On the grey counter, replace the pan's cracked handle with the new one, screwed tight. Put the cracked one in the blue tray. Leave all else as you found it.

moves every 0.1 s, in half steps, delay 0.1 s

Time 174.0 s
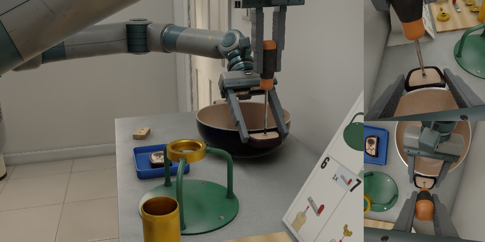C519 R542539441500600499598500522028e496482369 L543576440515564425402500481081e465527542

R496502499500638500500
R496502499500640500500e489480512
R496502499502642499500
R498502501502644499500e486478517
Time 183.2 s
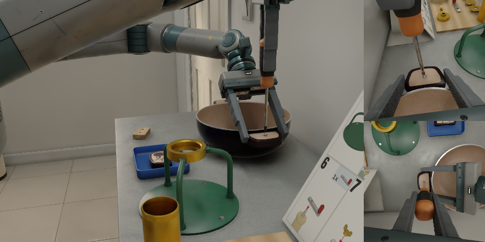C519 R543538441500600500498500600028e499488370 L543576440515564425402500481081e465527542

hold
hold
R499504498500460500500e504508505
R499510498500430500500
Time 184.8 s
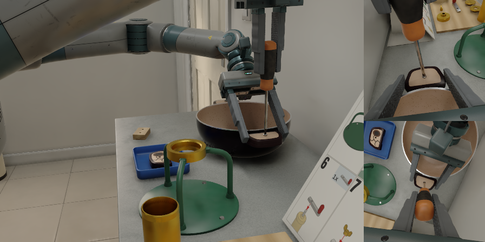C519 R543539441500600500596500527028e498484369 L543576440515564425402500481081e465527542

R496502499500634500500
R496502499500634500500e491482511
R496502501500634500500
R498502501500634500500e490482514
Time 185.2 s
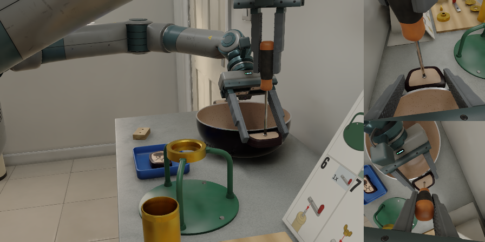C519 R542539441500600499585499447028e496481369 L543576440515564425402500481081e465527542

R498502501500634500500
R498502499502636499500e489482512
R498502499502636499500
R498502499502636499500e490482514
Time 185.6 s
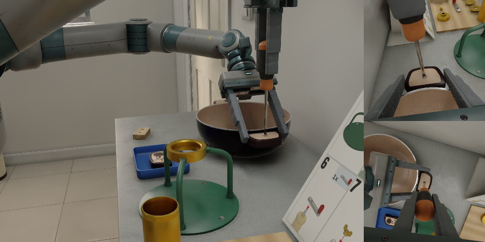C519 R542539441500600499518499402028e494477371 L543576440514564425402500481081e465527542

R498502501500636500500
R498502501500636500500e487480521
R498504501499638498500
R498504501501638498500e485478519
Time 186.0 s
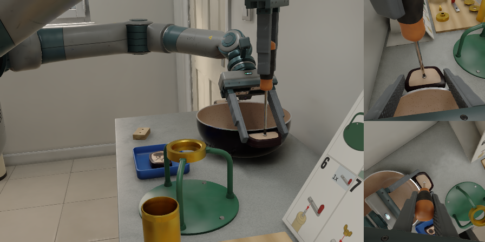C519 R542539441500600499441499419028e491473372 L543576440514564425402500482081e465527542

R500504500501638498500
R500504500501632498500e486482521
R500504500502594499500
hold
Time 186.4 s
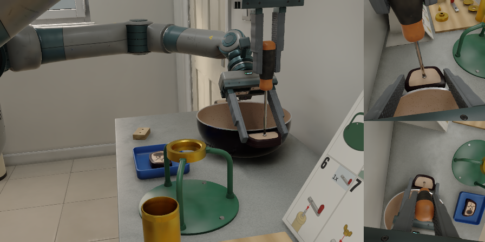C519 R542539441500600499401500485028e488468375 L543576440513564425402500483081e465528541

R499504498502520499500
hold
hold
R500498500500492500500
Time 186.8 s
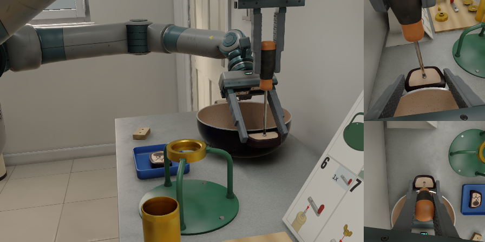C519 R542539441500600499400500496028e487467376 L542576440513564425401500483081e465528541

R500490500500478500500e514520498
R498474501500478500500e510516499
R497462497502486499500
R497466497
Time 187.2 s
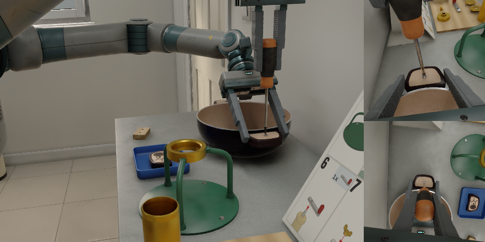C519 R543537441500600499401500486028e488468375 L543576440514564425402500481081e465527542

hold
hold
hold
hold
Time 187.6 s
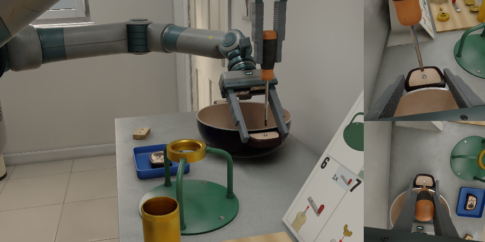C519 R543534441500600500401500485028e488468375 L543576440515564425402500481081e465527542

hold
hold
L498498499500500500511
hold
hold
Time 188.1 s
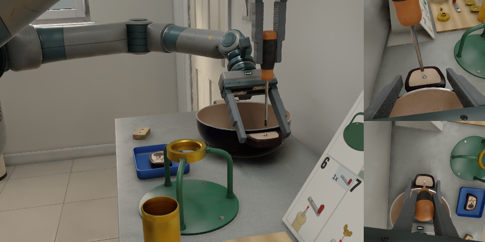C519 R543534441500600500401500485028e488468375 L543576440514564425402500481092e465527542

hold
R496498499500498500500 L498494501
R490496507506486500500 L496478507
R482496516513472500500 L493458519
R475496527521456502500 L483438534502500499500
R469496535527446500500 L471428551
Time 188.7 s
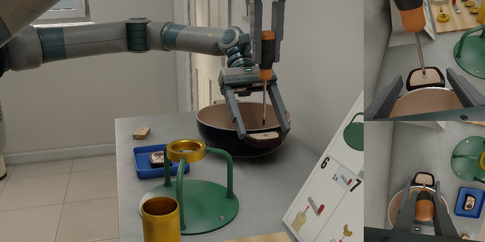C519 R542534442500600501402500481028e488468373 L543574441514564425402500481092e464526543

R464496540533438498500e519526452 L460424567506500500500
R461498543536434495500e520530450 L450426576507502502500e453450550
R461500543538432493500 L445426580509502501500
R461502543536434489500 L441430581509502503500
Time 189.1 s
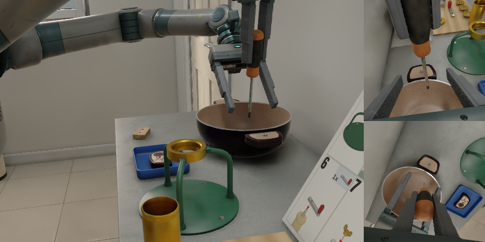C519 R536534450497598520417509445028e491471364 L537560452515566427402500481092e457518551

R463504543537436485500 L441430581509500503500
R463506543538436482500 L443430580509500503500
R463508543539438478500e525558459 L445432580509502501500
R461510543539440476500e524562463 L446434575507502502500
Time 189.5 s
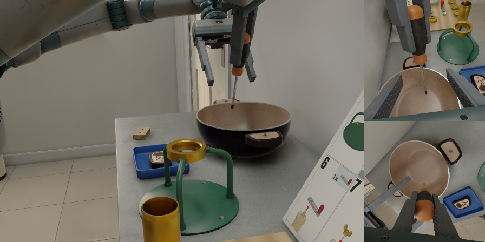C519 R530535458493592540447530421028e495479355 L527547467514570430402500481092e446509561

R463512543540442473500e525566465 L451442567507502502500
R462512541539444471500 L459448556507500502500
R467512535536452472500 L467460543
R471512530532460474500 L476470530505500503500
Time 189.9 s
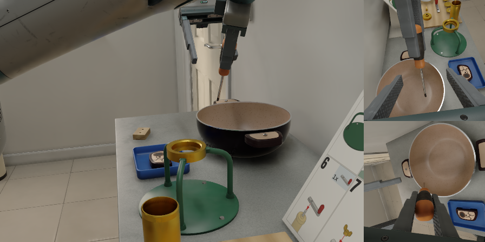C519 R523537466490581557484556418028e499489348 L519537480513573433402501481092e437504567

R478510523525468480500 L485482519
R482506516520476483500
R488502508512486490500
hold
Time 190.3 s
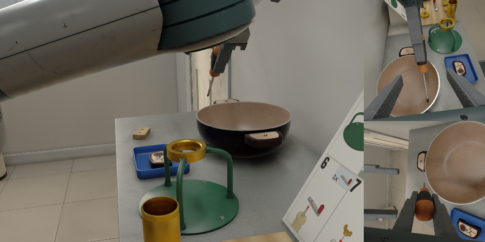C519 R519540471487572568510569428028e501499345 L516533485513575435402500481092e434503568

hold
R498498499
hold
hold
hold
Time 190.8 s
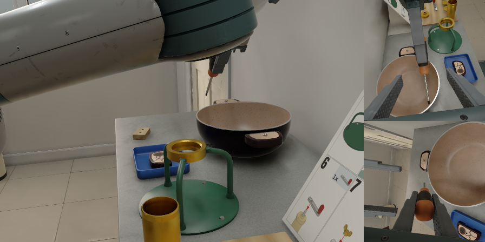C519 R519540472487571569513570430028e502500344 L516533485512575435402500481092e434503568

L502512487498502499460
L505526475498502499460
L507538462498500499470
L508542458500500500500e523512487
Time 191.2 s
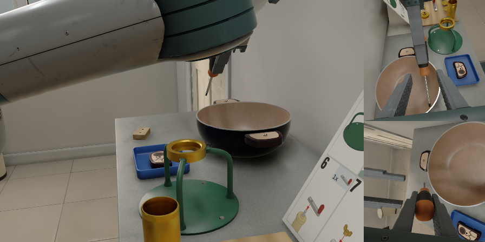C519 R519540472487571569513570430028e502500344 L516535483512574434402500482051e435504568

L506542458e521510487
L505536463
L504528472
L502520479
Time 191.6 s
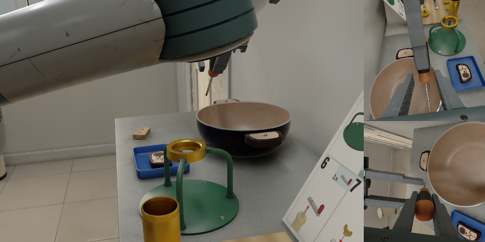C519 R519540472487571569513570430028e502501344 L518544476512574434402500482044e438506566

L500510485
hold
hold
L498498499
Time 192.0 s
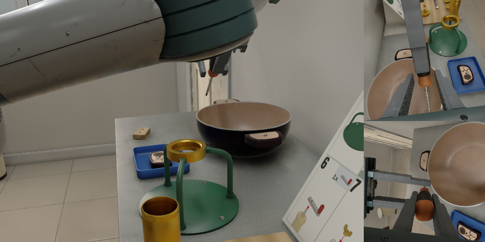C519 R519540472487571569513570430028e502501344 L518546474512574434402500482044e440507565

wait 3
L498498499500500500460
L498498499500500500460
L498498499500500500460
L498498499500500500490
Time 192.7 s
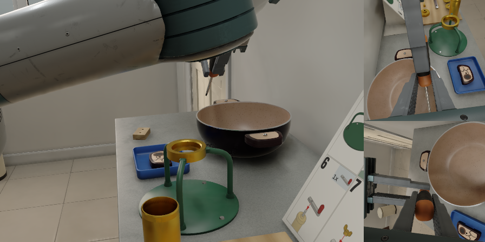C519 R519540472487571569513570430028e502501344 L518546474512574434402500482026e440507565

L498498499500500500490
L498498499500500500490
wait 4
R497498497502500499531
hold
hold
hold
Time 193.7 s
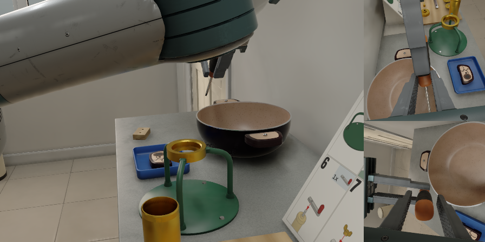C519 R519540472487571569513570430052e502501344 L518546474512574434402500482026e440507565

R500490492
R502478480
R506462465
R508450450e489480470
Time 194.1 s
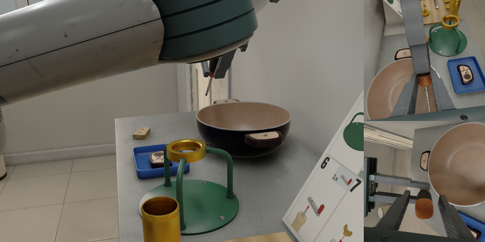C519 R519539470487571569513571430059e501501343 L518546474512574434402500482026e440507565

R508444443 L500500506503494503500
R506444446 L499504525506486513500
R505454455 L503510551511472524500
R504464465 L504518576517460535500
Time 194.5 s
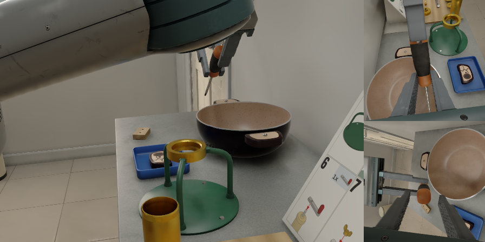C519 R520530461487571569513571430059e499497336 L518546476512575435402497478026e439506566

R504476478 L505528593523450541500
R500486487 L506534601525444542500e497462490
L506540603527442540500
L505544605528440537500
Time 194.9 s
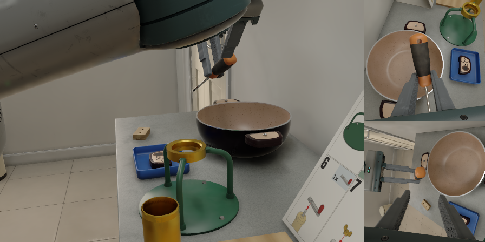C519 R521525457487571569513571430059e498496333 L520551491510585448415480451026e438501565

L505548605528438536500
L505554607528434531500
L505558605530434529500
L505564605530434524500e514488485
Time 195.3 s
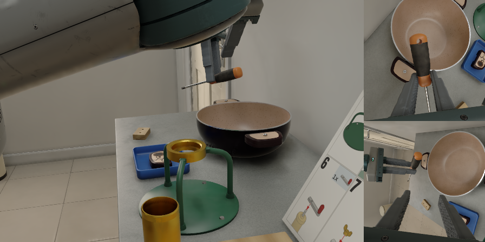C519 R521525457487571569513571430059e498496333 L521560510506594465446474420026e437498564

L504568603532434522500
L506572603531432518500
L506570594529438514500
L504568582526446509500
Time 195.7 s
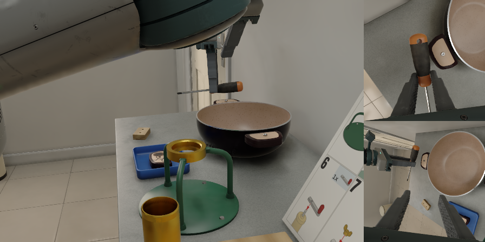C519 R521525457487571569513571430059e498496333 L523573529502599485487486402026e439496562

L502562560521460506500
L501552537513474502500
L499538517
L499518504504496499500
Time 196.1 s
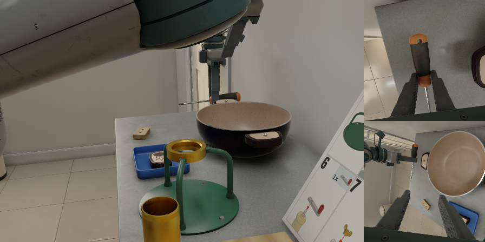C519 R521525457487571569513571430059e498496333 L524585541500600498515498401026e442499561

hold
L498498499
hold
hold
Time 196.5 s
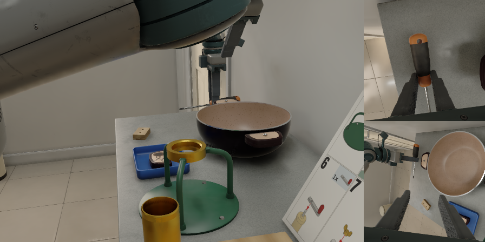C519 R521525457487571569513571430059e498496333 L524587542500600500517500401026e442500561

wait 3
L498496499
hold
hold
L501508498
L503520497501500498500
L503530497501500496500
L501528498
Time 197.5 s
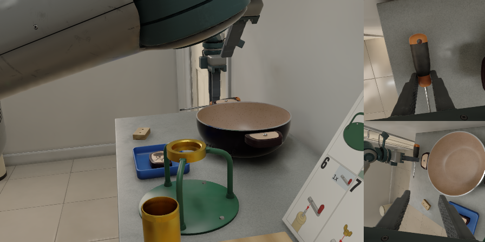C519 R521525457487571569513571430059e498496333 L524589542500600500517500401026e443501561

L499522498
L499516498
hold
L498502499
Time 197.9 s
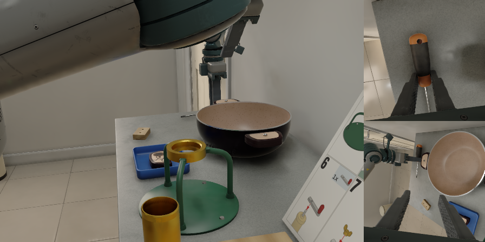C519 R521525457487571569513571430059e498496333 L525594542502600500517500401026e443503562

hold
hold
L498496499500500500516
hold
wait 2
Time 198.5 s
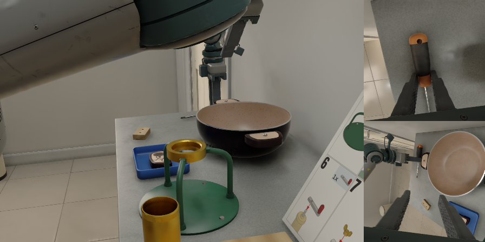C519 R521525457487571569513571430059e498496333 L525594542502600500517500401026e443503562

hold
hold
L499498498
hold
L499486498
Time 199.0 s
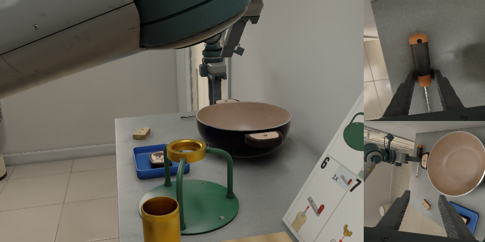C519 R521525457487571569513571430059e498496333 L525594542502600500517500401042e443503562

L498462499e502480493
L498432499
L497408497
L498398499
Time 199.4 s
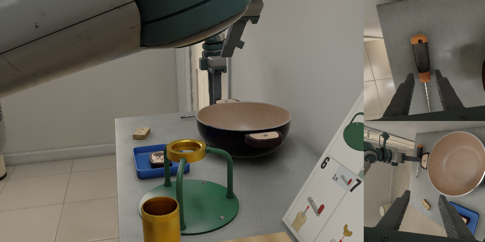C519 R521525457487571569513571430059e498495333 L525589542502600500517500401042e442500561

L498402499
L498418499
L499434498
L498456499
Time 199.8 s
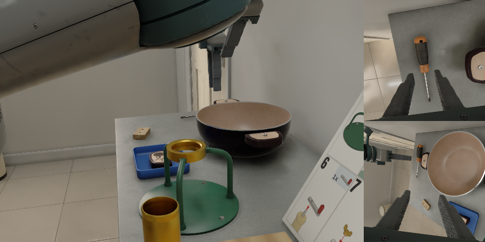C519 R521525457487571569513571430059e498495333 L525571542502600500517500401042e440493561

L498476499
hold
hold
hold
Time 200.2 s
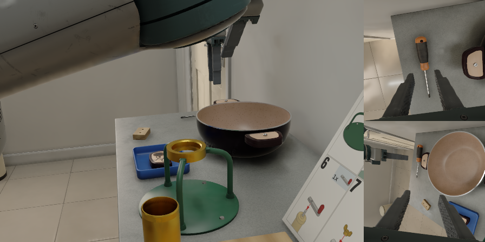C519 R521525457487571569513571430059e498495333 L525567542502600500517500401042e440491560

hold
hold
hold
hold
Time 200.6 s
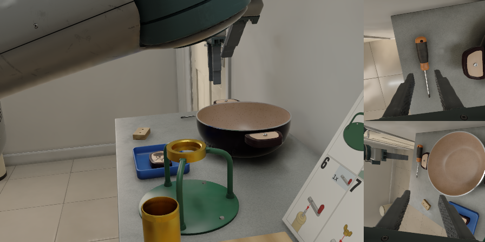C519 R521525457487571569513571430059e498495333 L525567542502600500517500401042e440491560

hold
hold
hold
hold
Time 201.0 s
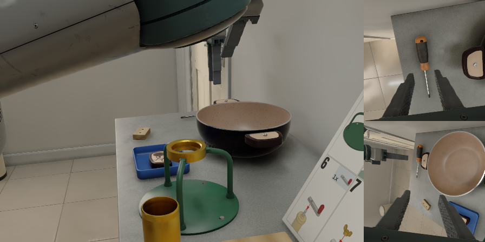C519 R521525457487571569513571430059e498495333 L525567542502600500517500401042e440491560

done
